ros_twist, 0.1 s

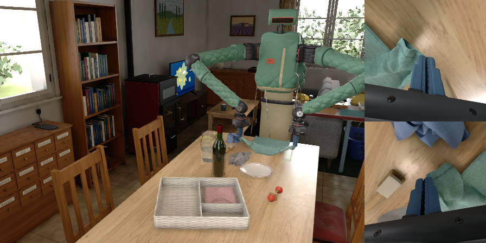R 625 -127 76, 0 0 -100, -80 60 0, 2. L 626 243 76, 15 0 -99, 73 67 12, 2. Base. Camera 2613 394 811, -86 -42 -30, -44 90 0

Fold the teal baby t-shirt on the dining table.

right_twist: {linear: {x: 0.008, y: -0.001, z: -0.006}, angular: {x: 0.00, y: 0.02, z: -0.03}}
right_gripper: {position: 0.000}
left_twist: {linear: {x: 0.010, y: -0.001, z: 0.000}, angular: {x: -0.02, y: -0.03, z: 0.00}}
left_gripper: {position: 0.000}
cmd_vel: {linear: {x: 0.000, y: 0.000}, angular: {z: 0.00}}
